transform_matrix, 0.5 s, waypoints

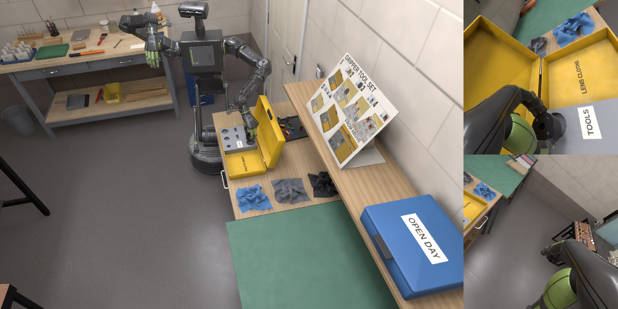R 406 -213 505, 0 0 -100, 100 0 0, 96, tips 15 -12 123, 21 106 124, 4 106 125, -13 107 122, -28 104 102. L 631 300 98, 0 0 -100, -82 -57 0, 43, tips 15 -16 124, 24 -73 125, 6 -75 125, -10 -43 56, -22 -42 51. Base. Camera 2005 266 1397, -68 -4 -73, 0 100 -6
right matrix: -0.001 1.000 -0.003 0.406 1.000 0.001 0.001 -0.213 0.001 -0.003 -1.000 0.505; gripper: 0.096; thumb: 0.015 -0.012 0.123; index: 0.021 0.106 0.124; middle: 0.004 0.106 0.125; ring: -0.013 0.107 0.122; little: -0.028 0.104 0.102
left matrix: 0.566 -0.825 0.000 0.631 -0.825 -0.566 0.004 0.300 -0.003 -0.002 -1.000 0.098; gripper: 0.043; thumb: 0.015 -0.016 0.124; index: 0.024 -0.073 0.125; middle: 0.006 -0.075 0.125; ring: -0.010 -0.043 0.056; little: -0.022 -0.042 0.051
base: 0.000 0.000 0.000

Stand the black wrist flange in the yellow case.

right matrix: 0.000 1.000 -0.003 0.406 1.000 0.000 0.002 -0.213 0.002 -0.003 -1.000 0.505
left matrix: 0.565 -0.825 0.001 0.642 -0.825 -0.565 0.004 0.306 -0.003 -0.003 -1.000 0.083; gripper: 0.029; thumb: 0.016 -0.031 0.122; index: 0.023 -0.066 0.124; middle: 0.006 -0.068 0.124; ring: -0.011 -0.042 0.056; little: -0.022 -0.042 0.050
base: 0.000 0.000 -0.001
